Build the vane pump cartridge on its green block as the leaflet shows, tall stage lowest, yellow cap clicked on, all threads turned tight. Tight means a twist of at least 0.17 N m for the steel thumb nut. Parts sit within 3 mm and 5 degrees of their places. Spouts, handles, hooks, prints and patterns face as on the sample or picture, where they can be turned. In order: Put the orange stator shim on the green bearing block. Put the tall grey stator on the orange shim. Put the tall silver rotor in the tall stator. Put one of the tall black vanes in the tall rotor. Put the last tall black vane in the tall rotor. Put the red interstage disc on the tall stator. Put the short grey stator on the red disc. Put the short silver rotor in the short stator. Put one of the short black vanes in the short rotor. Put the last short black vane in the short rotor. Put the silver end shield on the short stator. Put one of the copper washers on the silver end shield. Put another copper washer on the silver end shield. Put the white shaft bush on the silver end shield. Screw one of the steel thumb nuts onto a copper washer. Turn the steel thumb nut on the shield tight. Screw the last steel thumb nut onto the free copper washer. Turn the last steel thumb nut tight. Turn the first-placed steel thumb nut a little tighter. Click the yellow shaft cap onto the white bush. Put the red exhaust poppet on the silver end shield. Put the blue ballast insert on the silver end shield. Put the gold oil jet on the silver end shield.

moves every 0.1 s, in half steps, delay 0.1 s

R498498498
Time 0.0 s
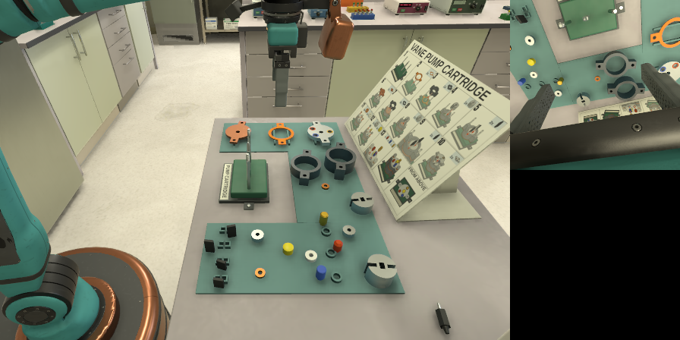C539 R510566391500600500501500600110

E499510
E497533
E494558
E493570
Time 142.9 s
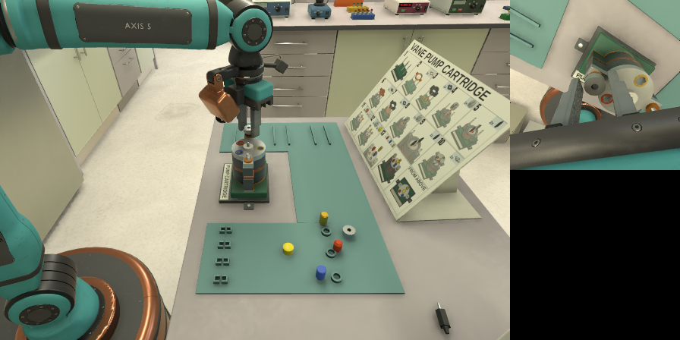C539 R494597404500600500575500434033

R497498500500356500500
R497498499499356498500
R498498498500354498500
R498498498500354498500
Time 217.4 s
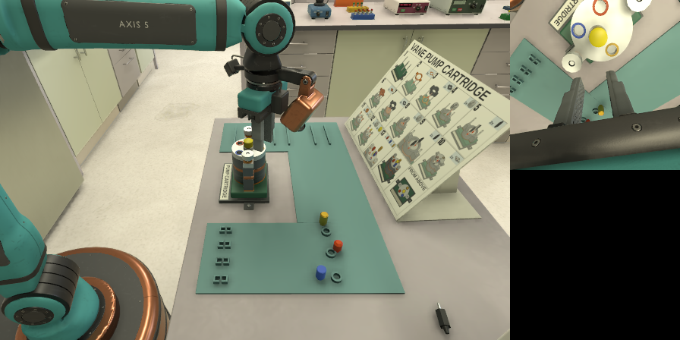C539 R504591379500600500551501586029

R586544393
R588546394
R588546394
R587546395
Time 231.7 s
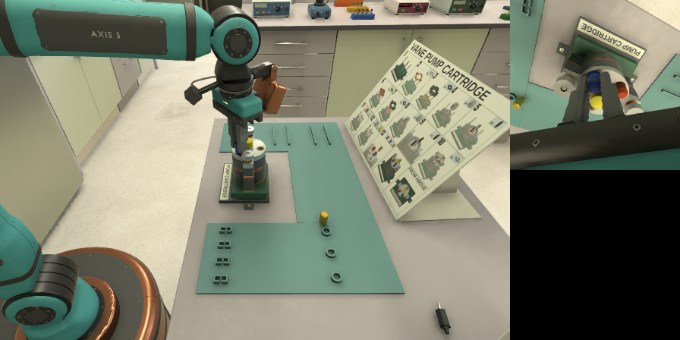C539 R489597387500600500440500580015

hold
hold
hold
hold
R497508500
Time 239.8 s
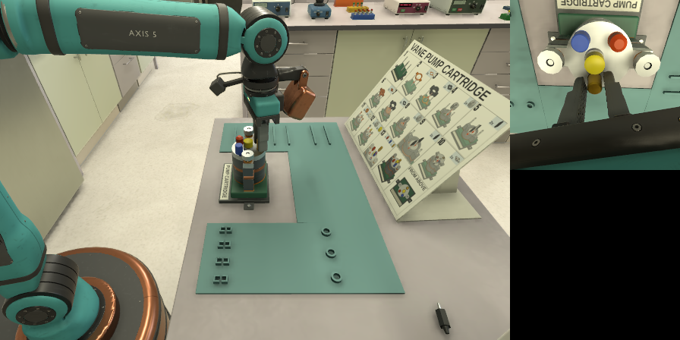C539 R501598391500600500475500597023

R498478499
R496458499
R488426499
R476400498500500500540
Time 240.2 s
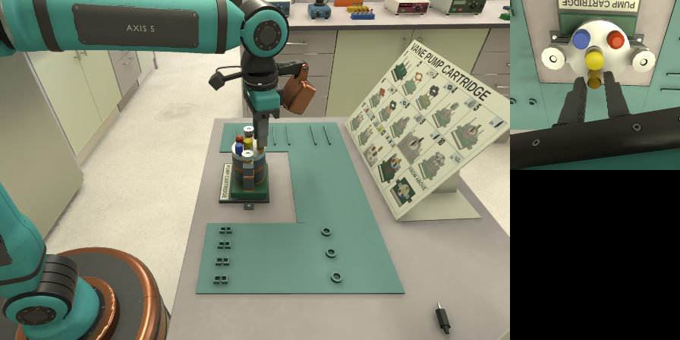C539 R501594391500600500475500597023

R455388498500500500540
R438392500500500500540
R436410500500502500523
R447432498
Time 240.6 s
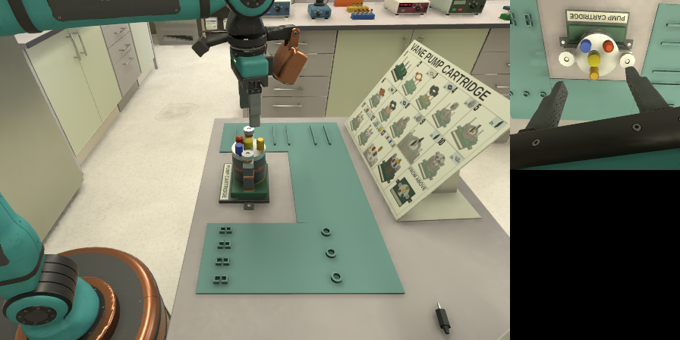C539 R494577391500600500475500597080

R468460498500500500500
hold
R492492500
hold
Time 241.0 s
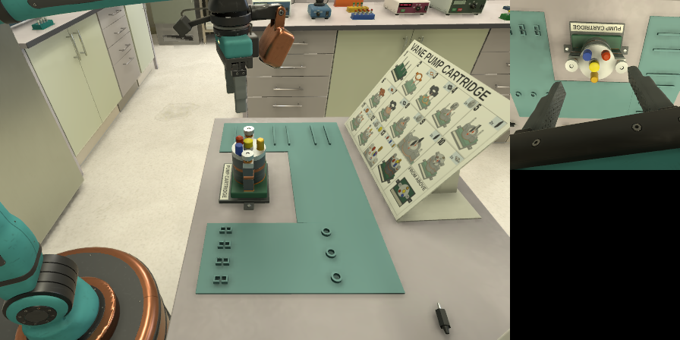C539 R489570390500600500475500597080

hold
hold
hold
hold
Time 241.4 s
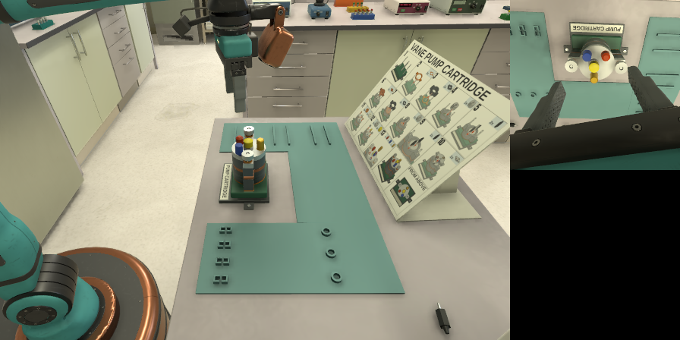C539 R488570391500600500475500597080

hold
hold
hold
hold
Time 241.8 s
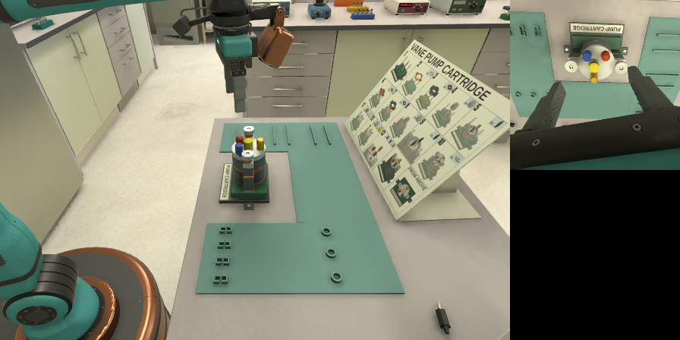C539 R488570391500600500475500597080

done
